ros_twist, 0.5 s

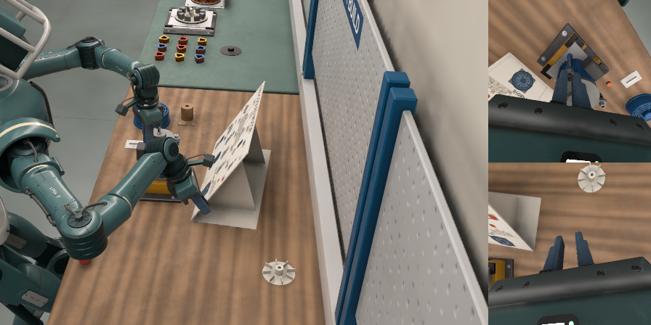R 427 -403 184, 47 -15 -87, -29 -96 0, 20. L 417 -62 186, 0 0 -100, 0 100 0, 9. Base. Camera -164 -1517 1211, 44 69 -57, 86 -50 6

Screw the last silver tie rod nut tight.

right_twist: {linear: {x: 0.000, y: 0.000, z: 0.000}, angular: {x: 0.00, y: 0.00, z: 0.00}}
right_gripper: {position: 0.020}
left_twist: {linear: {x: 0.000, y: 0.000, z: 0.000}, angular: {x: 0.00, y: 0.00, z: -1.98}}
left_gripper: {position: 0.000}
cmd_vel: {linear: {x: 0.000, y: 0.000}, angular: {z: 0.000}}
